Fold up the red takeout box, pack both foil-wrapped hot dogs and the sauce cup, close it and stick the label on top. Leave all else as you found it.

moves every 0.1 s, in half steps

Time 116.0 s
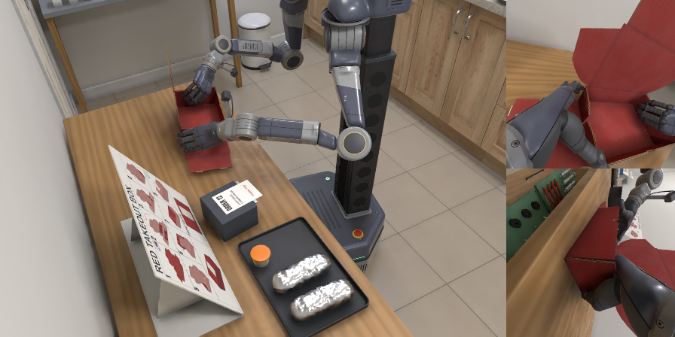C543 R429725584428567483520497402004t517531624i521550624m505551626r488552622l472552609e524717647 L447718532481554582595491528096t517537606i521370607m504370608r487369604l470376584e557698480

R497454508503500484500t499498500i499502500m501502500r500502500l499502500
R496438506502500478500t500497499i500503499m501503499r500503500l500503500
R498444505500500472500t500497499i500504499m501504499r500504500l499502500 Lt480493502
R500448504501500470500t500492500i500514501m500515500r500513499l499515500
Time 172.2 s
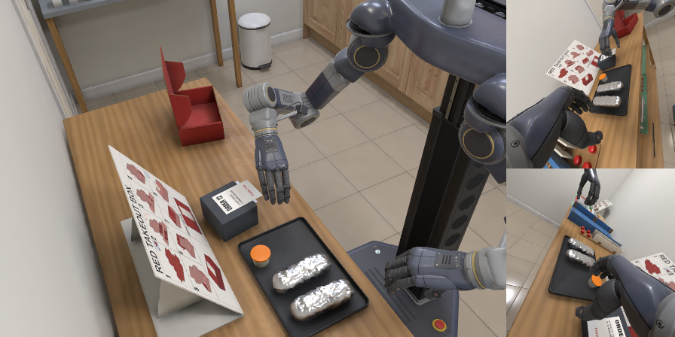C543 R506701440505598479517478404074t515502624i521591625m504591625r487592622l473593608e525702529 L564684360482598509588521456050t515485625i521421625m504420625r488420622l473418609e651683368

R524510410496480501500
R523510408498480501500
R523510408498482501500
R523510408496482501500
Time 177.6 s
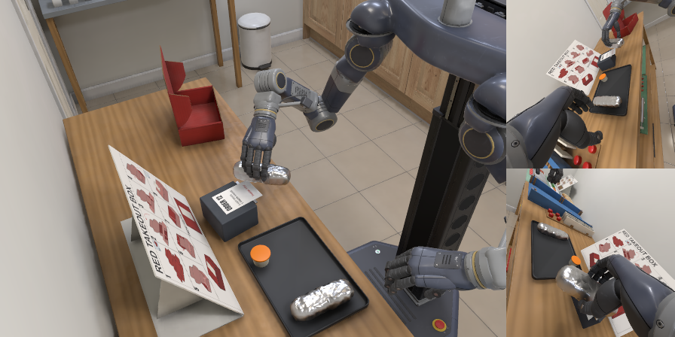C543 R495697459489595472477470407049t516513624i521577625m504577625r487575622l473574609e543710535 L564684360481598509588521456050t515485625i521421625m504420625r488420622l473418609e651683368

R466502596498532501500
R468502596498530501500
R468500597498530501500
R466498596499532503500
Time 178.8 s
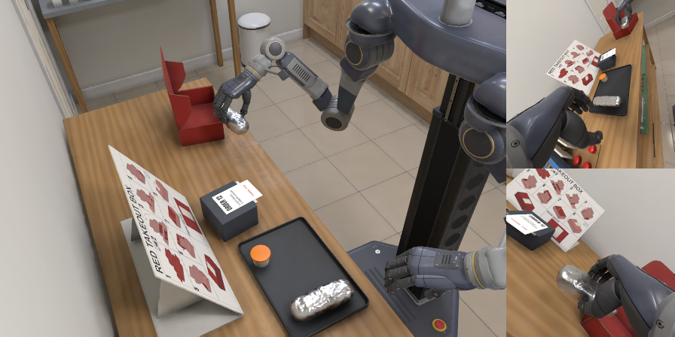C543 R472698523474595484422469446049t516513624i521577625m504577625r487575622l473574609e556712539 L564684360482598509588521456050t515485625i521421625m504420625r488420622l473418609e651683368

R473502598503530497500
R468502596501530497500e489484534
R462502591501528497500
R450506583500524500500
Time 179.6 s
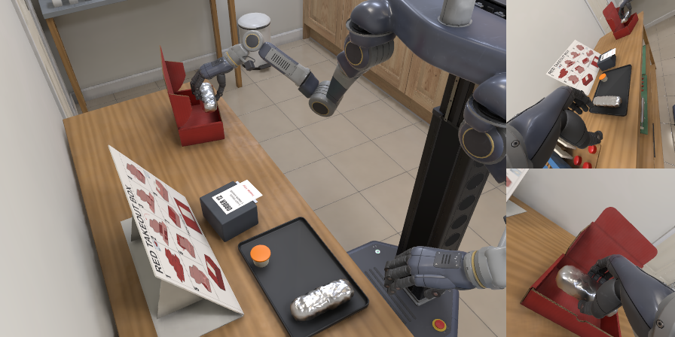C543 R447702558468594492408467478049t515513624i521577625m504577625r487575622l473574609e547705550 L564684360482598509588521456050t515485625i521421625m504420625r488420622l473418609e651683368

R440510527500508511500
R467504515500504506500
hold
hold
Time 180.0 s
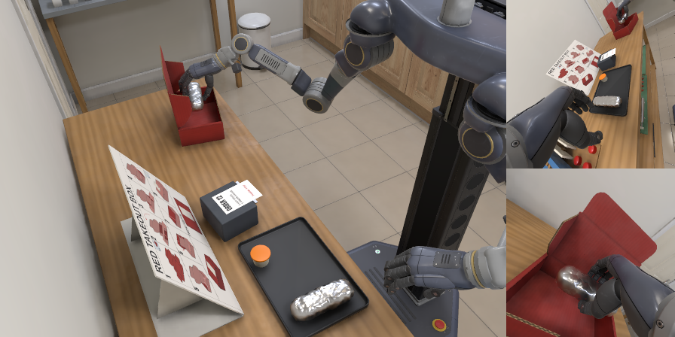C543 R438704562464593493409463481049t515513624i521577625m504577625r488575622l473574609e544703551 L564684360482598509588521456050t515485625i521421625m504420625r488420622l473418609e651683368

R503498497501500502500
hold
R500504500499500503500
R484534502497500514500
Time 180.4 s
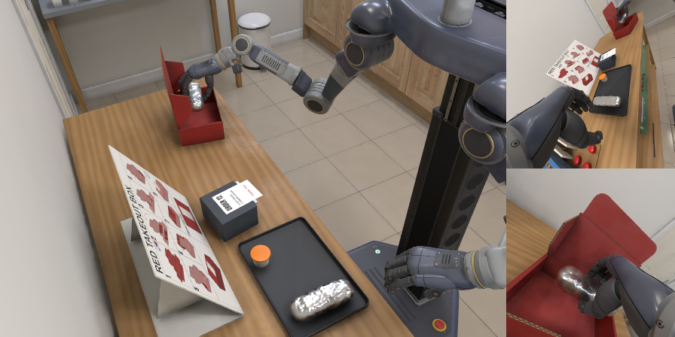C543 R438704561463592492409462481049t515513624i521577625m504577625r488575622l473574609e544704550 L564684360482598509588521456050t515485625i521421625m504420625r488420622l473418609e651683368

R468564501496498523500e518522474
R471572502495500521500e514518475
R479564506497502516500e509512479
R487552505498500511500
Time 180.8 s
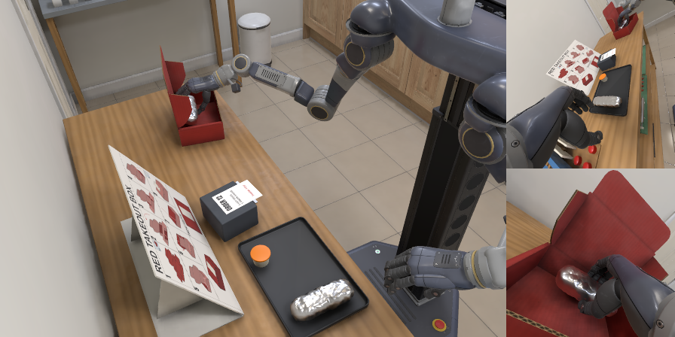C543 R431718562450586490416449483049t515513624i521577625m504577625r488575622l473574609e547707545 L564684360482598509588521456050t515485625i521421625m504420625r488420622l473418609e651682368

R495538504
R499518503
R501504502
hold
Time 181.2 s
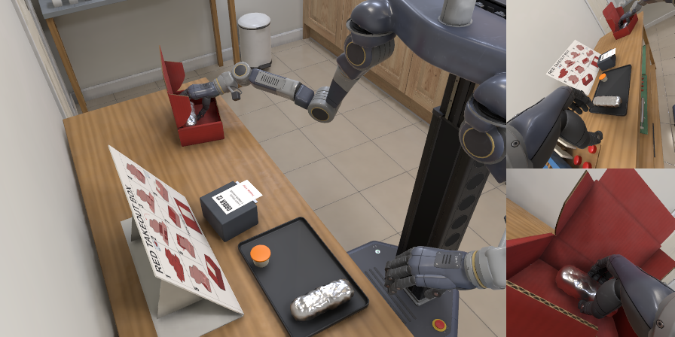C543 R431723562448584489417446483049t515513624i521577625m504577625r488575622l473574609e547708544 L564684360481598509588521456050t515485625i521421625m504420625r488420622l473418609e651682368

hold
R504504500t500511499i500493499m500497500
R507506502t500504500i500498500m500499500r500499500
Rt500499500i500501500m500501500r500501500l500501500
R507502502t500497500i500501500m500502499r500502500l500503500
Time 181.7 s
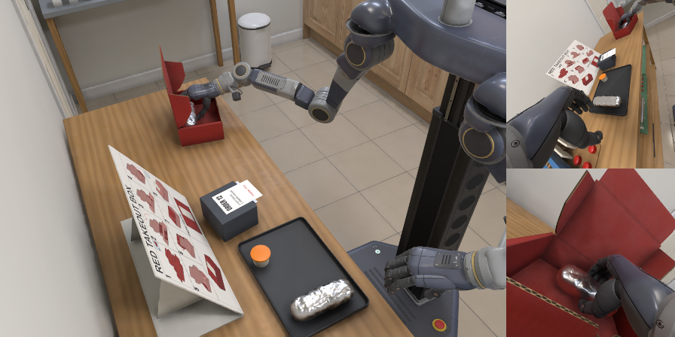C543 R431723562447584489417446483050t516514624i521579626m504579626r487577622l473574609e547708544 L564684360482598509588521456050t515485625i521421625m504420625r488420622l473418609e651683368

R513484501t500495500i500502500m500502500r500503500l500504500
R520462503t500494500i500503500m500503500r500503500l500505500
R523446504501500497500t500497500m500504500r500505500l500506500
R524446506500500496500t500499500r500505499l500507500
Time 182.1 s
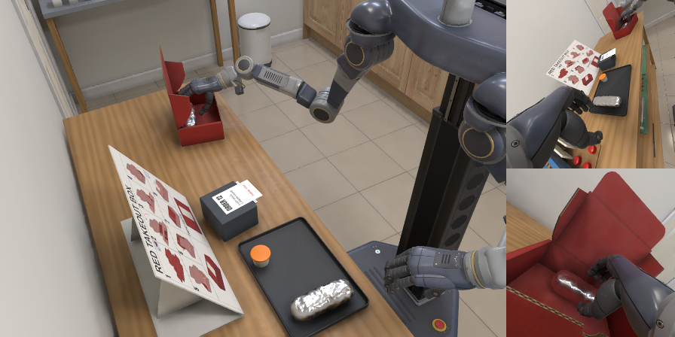C543 R434717563448585490417447483058t516509624i521582626m504582626r487581622l473579609e549708544 L564684360482598509588521456050t515485625i521421625m504420625r488420622l473418609e651683368

R524446506500500494500t500501500l500506500
R530448506501498491500t500498500i500504500m500504500r500505499l500507500
R554456512504492483500t500493500i500509500m500508500r500508500l499509498
R579464517509486478500i500508500
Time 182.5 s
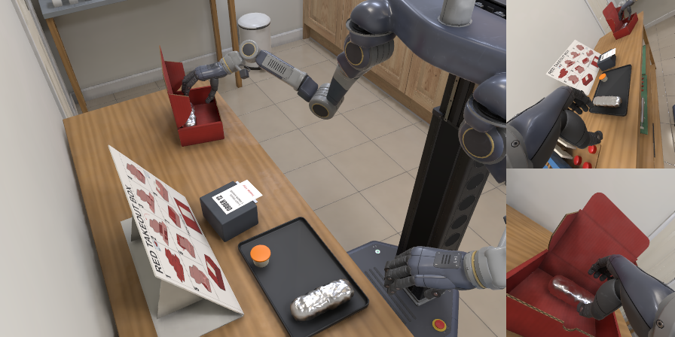C543 R442706565456589490413454480065t515507624i521587626m504587625r487587621l473589609e549707548 L564684360482598509588521456050t515485625i521421625m504420625r488420622l473418609e651682368

R591464515508484476500l500504499e519484538
R593466503508482476500l501500500
R582474473506484481500
R565482439504486488500l499500500
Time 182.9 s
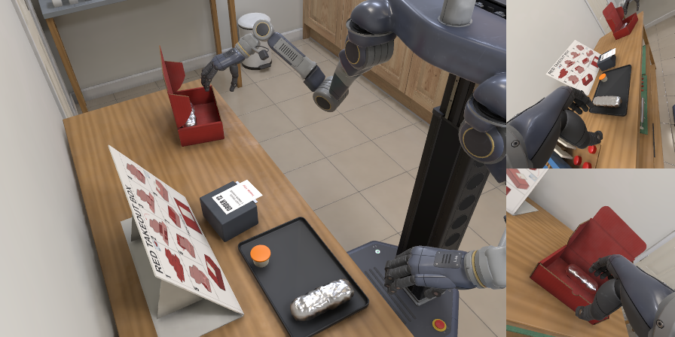C543 R462699564471595492410470467074t515502624i521591626m504591625r487591622l473592608e553705553 L564684360481598509588521456050t515485625i521421625m504420625r488420622l473418609e651683368

R547490416502488495500l499501500
R534496404500490500500
R526498398499490503500
R525498401500492504500
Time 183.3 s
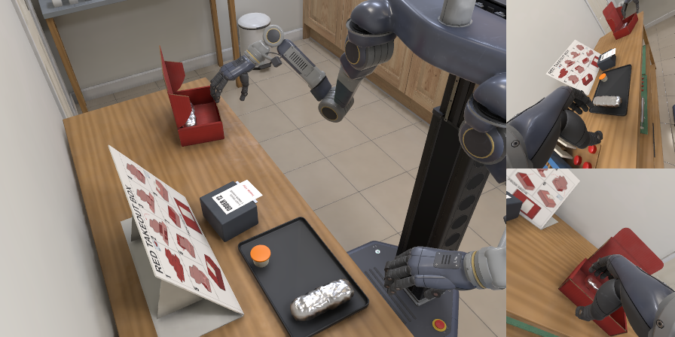C543 R470698544473596491413472460074t515502624i521591626m504591625r487591622l472593608e557710545 L564684360482598509588521456050t515485625i521421625m504420625r488420622l473418609e651682368

R527498402500492504500e522522455
R527498402500492504500
R525498403499492503500
R525498401499492503500
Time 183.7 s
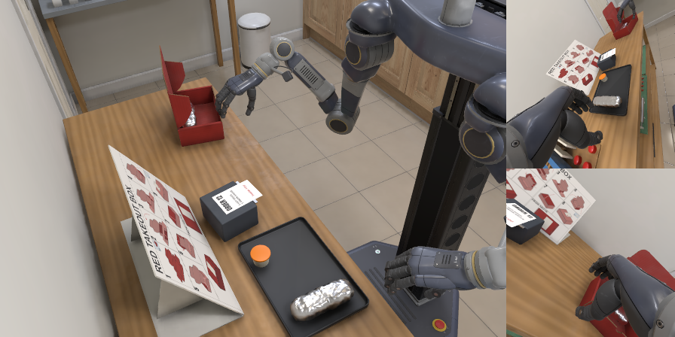C543 R475698525471595490416469456074t515502624i521591626m504591625r487591622l472593608e561715535 L564684360482598509588521456050t515485625i521421625m504420625r488420622l473418609e651682368

R523500402501490502500
R521502402502488499500
R516504402502486495500
R514506401504484494500e478496510
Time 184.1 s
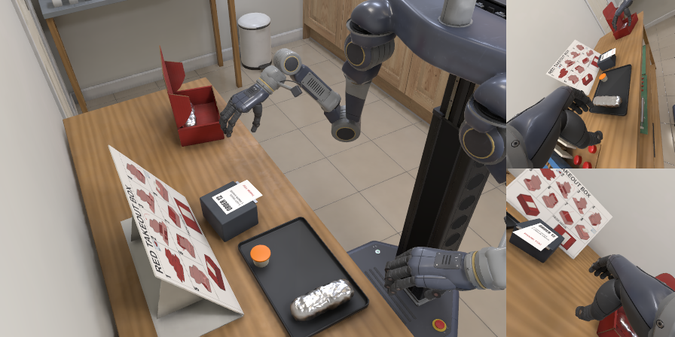C543 R480698500472595488420471448074t515502624i521591626m504591625r487591622l472593608e562716528 L564684359482598509588521456050t515485625i521421625m504420625r488420622l473418609e651683368

R512506401506484493500e467492519
R512506401505484492500e453488518
R512506401503484492500e441484514
R512506401503484492500
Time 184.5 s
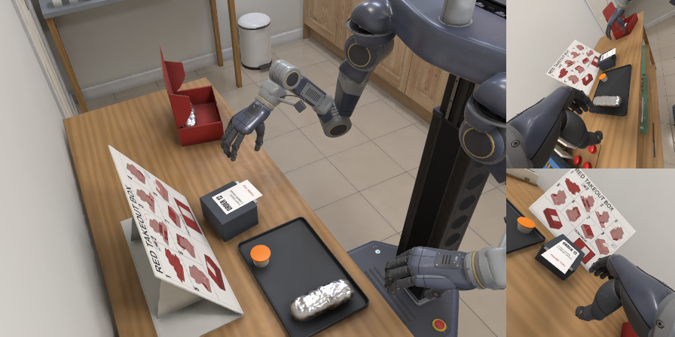C543 R483700478479597490426478437074t515502624i521591626m504591625r487591622l472593608e551714532 L564684360482598509588521456050t515485625i521421625m504420625r488420622l473418609e651683368

R514506401505484492500
R514506401506484493500
R512506401504484494500
R512506401503484492500
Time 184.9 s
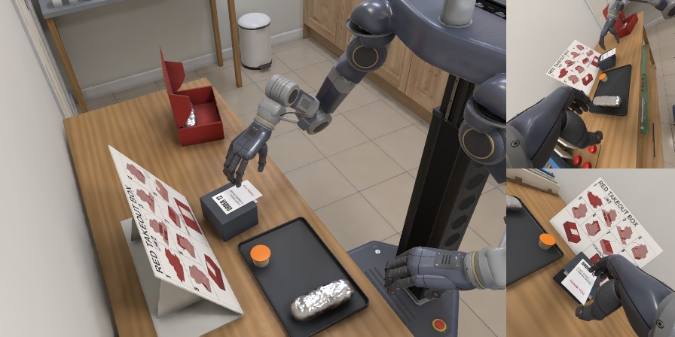C543 R486702455486599493433485427074t515502624i521591626m504591625r487591622l472593608e534708529 L564684360482598509588521456050t515485625i521421625m504420625r488420622l473418609e651683368

R512506401503484492500e430464462
R512506401503484492500
R512504401503484492500
R512504401503484492500
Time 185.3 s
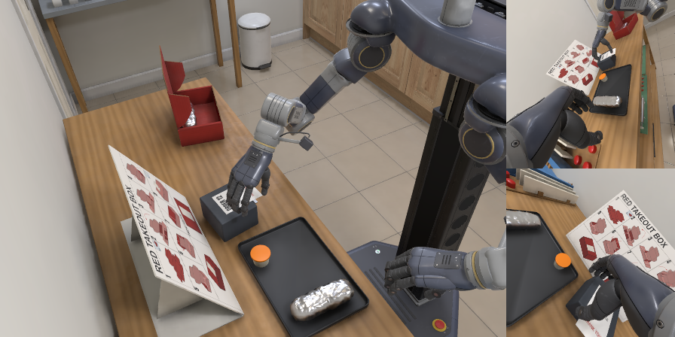C543 R489703433493600496441493419074t515502624i521591626m504591625r487591622l472593608e520700518 L564684359482598509588521456050t515485625i521421625m504420625r488420622l473418609e651683368

R512506401503484492500
R511506406504484494500
R510504424502486495500
R505502447500490496500e483474461
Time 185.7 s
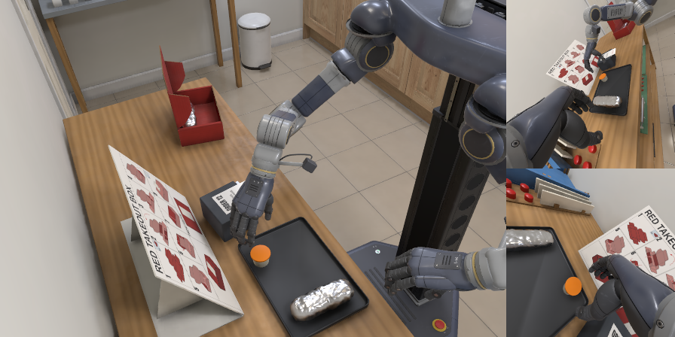C543 R492705412499600500451499413074t515502624i521591626m504591625r487591622l472593608e513692503 L564684359482598509588521456050t515485625i521421625m504420625r488420622l473418609e651683368

R502500476
R500500496
hold
R501498504500500500500
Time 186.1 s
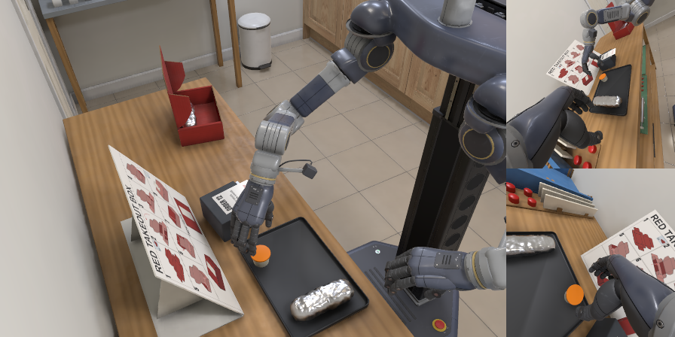C543 R492705409500600500453500412074t515502624i521591626m504591625r487591622l472593608e512690501 L564684360481598509588521456050t515485625i521421625m504420625r488420622l473418609e651683368

hold
hold
hold
hold
R500500504
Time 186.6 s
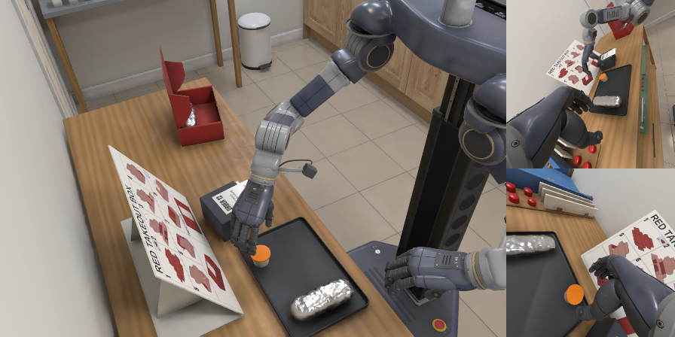C543 R492705409500600500453500412074t515502624i521591626m504591625r487591622l472593608e511690501 L564684359481598509588521456050t515485625i521421625m504420625r488420622l473418609e651683368

hold
hold
hold
R501534504
R501566504
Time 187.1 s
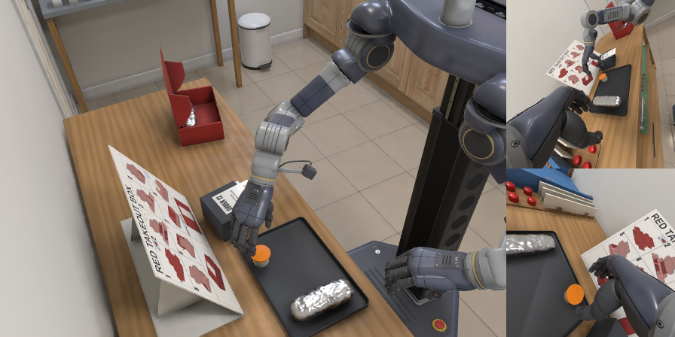C543 R492708409500600500453500412074t515502624i521591626m504591625r487591622l472593608e513691502 L564684359481598509588521456050t515485625i521421625m504420625r488420622l473418609e651683368

R501568504
R501552502
R501540502
R501532502
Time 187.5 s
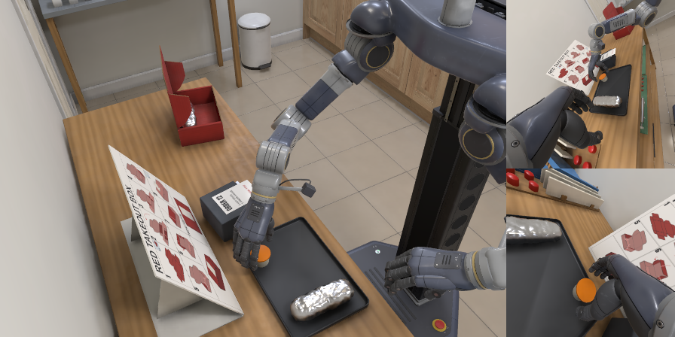C543 R492720409500600500453500412074t515502624i521591626m504591625r487591622l472593608e517697504 L564684359481598509588521456050t515485625i521421625m504420625r488420622l473418609e651683368

R501518504
hold
hold
Rt500506500i500497500m500496500r500496500l500496501
Rt500514500i500489500m500488500r500488500l500488501
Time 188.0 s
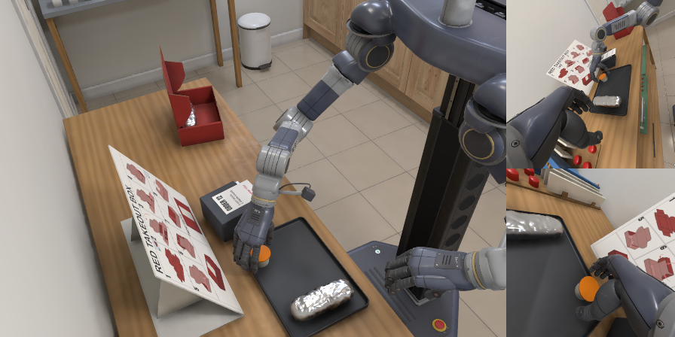C543 R492723409500600500453500412073t515503624i521591626m504591625r487591622l472592608e518698505 L564684359481598509588521456050t515485625i521421625m504420625r488420622l473418609e651683368

Rr500488500l500488501
Rt500512500i500489500m500488500r500488500l500488500
Rt500510500i500488500m500488500r500488500l500488500
Rt499509500i500488500m500488500r500488500l500488500
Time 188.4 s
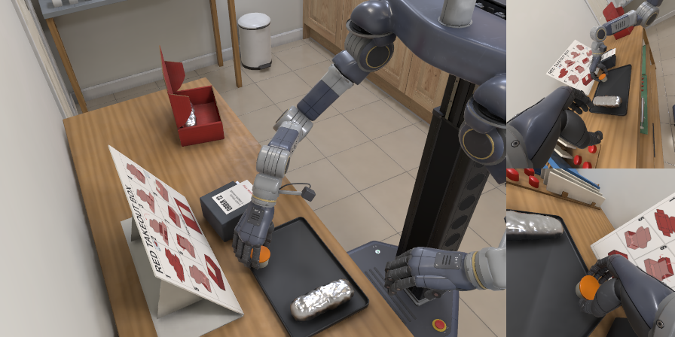C543 R492723409500600500453500412044t516518624i521577626m504576625r487575622l472576609e518698505 L564684359481598509588521456050t515485625i521421625m504420625r488420622l473418609e651683368

Rt499501500i500487499m500494500r500489500l500495500
Rt500503499i500499499m501501499r500498500
Rt501511498i500499499m501501499l500502500
Rt502518497i499498499m500500499r500503500
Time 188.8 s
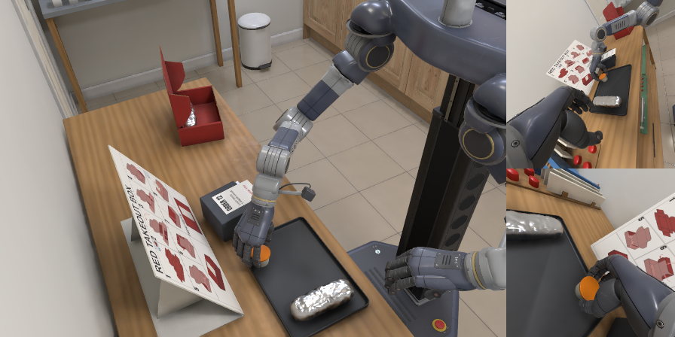C543 R492723409500600500453500412042t515517624i521574625m504574625r487568622l472571609e518698505 L564684359481598509588521456050t515485625i521421625m504420625r488420622l473418609e651683368

Rt502515498i499495499m500497499
Rt501513498i499490499m500493499r500498500l500498500
Ri500489498
hold
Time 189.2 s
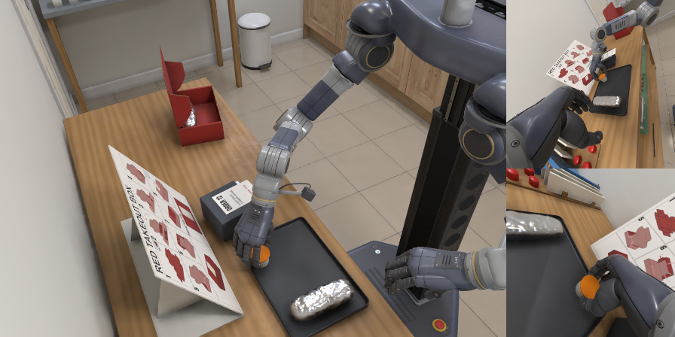C543 R492723409500600500453500412039t516521624i521574626m504574626r487568622l472570609e518698505 L564684359481598509588521456050t515485625i521421625m504420625r488420622l473418609e651683368

Ri500491498
R501492502
R501454502
R501414504e466462485
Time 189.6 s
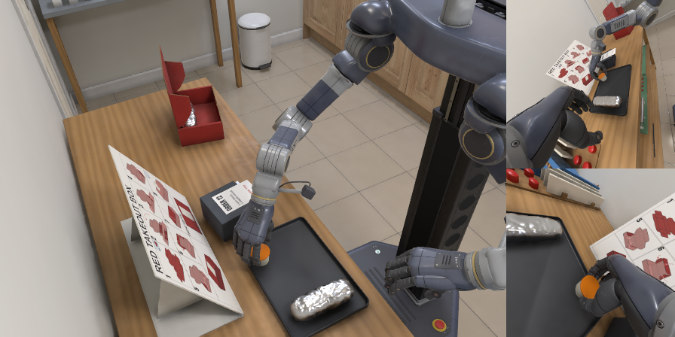C543 R492719409500600500453500412038t515520624i522573625m504574626r487567622l472569609e517696504 L564684359482598509588521456050t515485625i521421625m504420625r488420622l473418609e651683368

R500398511500502500500e461454487
R498402524500504500500
R493426554500508500500
R488454581500512500500
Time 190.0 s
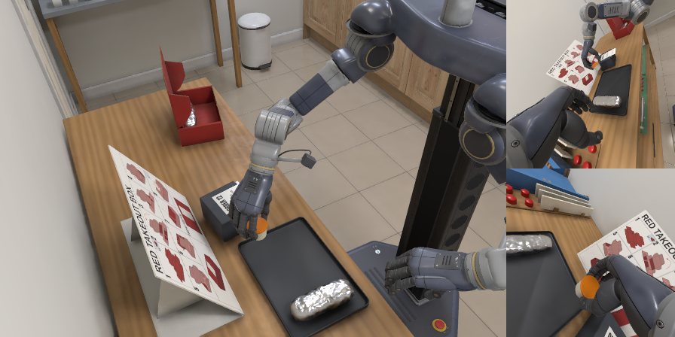C543 R491699415499600500450499414038t515520624i522573625m504573626r487567622l472569609e511689504 L564684359481598509588521456050t515485625i521421625m504420625r488420622l473418609e651683368

R486478597499514498500
R484494604501516497500
R484502604502516499500e522524564
R484502604500516500500e527522565
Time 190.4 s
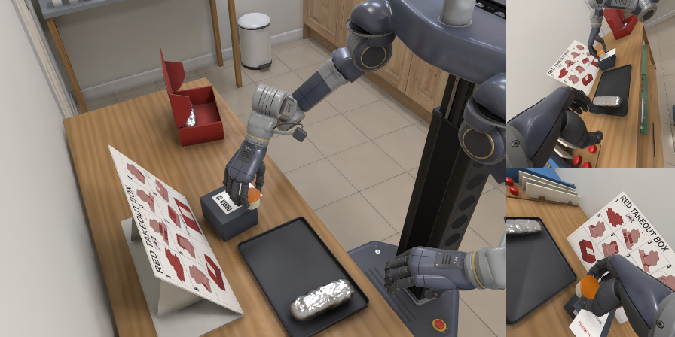C543 R487696436500600499440499420038t515520624i522573625m504573626r487567622l472569609e514694517 L564684360481598509588521456050t515485625i521421625m504420625r488420622l473418609e651683368

R484502604500516500500
R484502604502516499500
R484500604502516499500
R483500603502514499500
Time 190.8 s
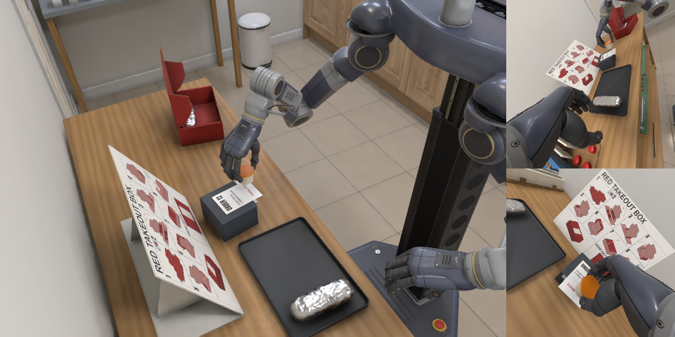C543 R483697459500600499431499428038t515520624i522573625m504573626r487567622l472569609e523700529 L564684360481598509588521456050t515485625i521421625m504420625r488420622l473418609e651683368

R483500603502514499500
R484500604500516500500e539514541
R485502602500516500500t502514498i499492499e540512538
R485500602502516499500
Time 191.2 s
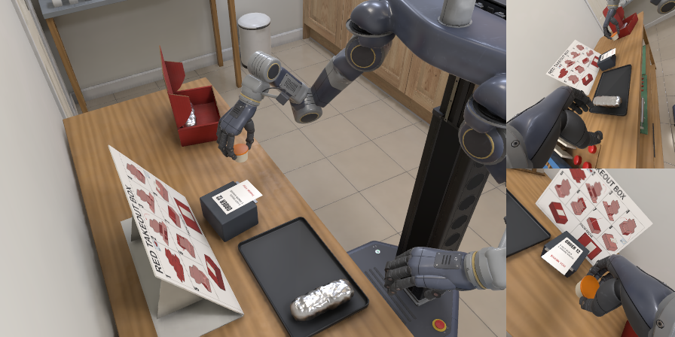C543 R479697481500600499423499437038t516520624i521573625m504573626r487567622l472569609e532704538 L564684360481598509588521456050t515485625i521421625m504420625r488420622l473418609e651683368

R483500603502516499500
R483500603500516500500
R483502603500516500500
R481502603500514500500
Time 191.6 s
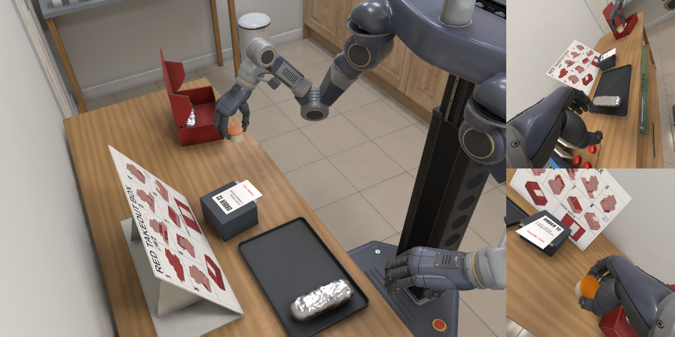C543 R475697504500600499415499447038t517520624i521574626m504574626r487567622l472569609e539705543 L564684360482598509588521456050t515485625i521421625m504420625r488420622l473418609e651683368

R479502602501512502500e519496527
R476502601501512502500t500513497m500494498e515492529
R474502602501512502500e512490525
R474502600499512503500e509490524
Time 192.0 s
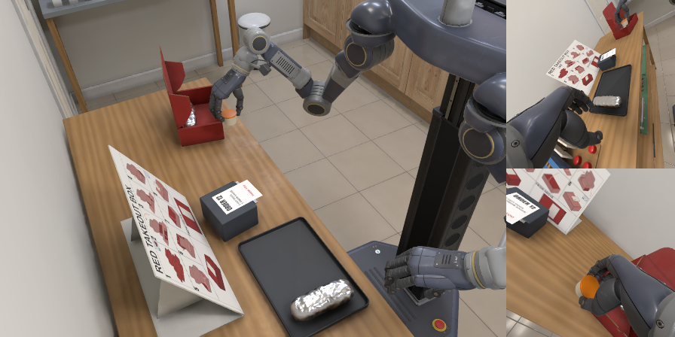C543 R469698526499600499411499455038t516520624i521574626m503573625r487567622l472569609e543704549 L564684360482598509588521456050t515485625i521421625m504420625r488420622l473418609e651682368

R474504600499512503500
R470504595501512502500
R450508577500512500500
R432512551502514499500
